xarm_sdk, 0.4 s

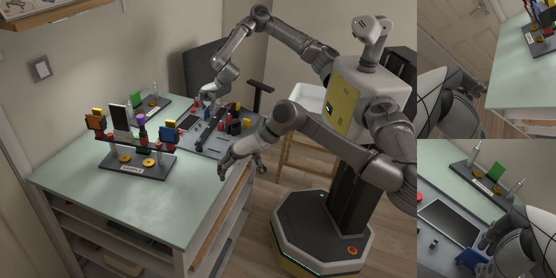R 638 -297 77, 0 0 -100, 84 -54 0, 20, tips 16 32 134, 26 68 136, 7 69 136, -11 43 72. L 604 340 232, 0 0 -100, -100 0 0, 104, tips 9 10 133, 25 -112 135, 6 -113 135, -11 -113 131. Base. Camera 785 998 872, -9 -79 -61, -99 12 0
right.set_servo_cartesian([638.0, -296.8, 76.9, 179.9, 0.1, 57.5])
right.set_gripper_position(164)
right.move_thumb(15.6, 32.4, 134.2)
right.move_index(25.8, 68.5, 135.8)
right.move_middle(6.9, 68.6, 135.6)
right.move_ring(-10.6, 43.1, 71.6)
left.set_servo_cartesian([604.0, 339.5, 232.5, 179.9, 0.0, -90.0])
left.set_gripper_position(850)
left.move_thumb(8.8, 9.9, 133.1)
left.move_index(24.9, -112.4, 134.9)
left.move_middle(6.5, -112.6, 135.3)
left.move_ring(-11.3, -113.2, 131.3)
base.move(0.0, 0.0, 0.0)

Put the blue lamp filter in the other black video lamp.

right.set_servo_cartesian([637.8, -296.5, 76.5, 179.9, 0.0, 57.5])
right.set_gripper_position(68)
right.move_thumb(16.6, 37.4, 134.2)
right.move_index(25.9, 60.4, 134.9)
right.move_middle(6.9, 62.6, 135.6)
right.move_ring(-10.6, 43.1, 71.7)
left.set_servo_cartesian([603.6, 339.6, 232.7, 179.9, 0.1, -90.0])
base.move(-0.1, 0.1, 0.0)
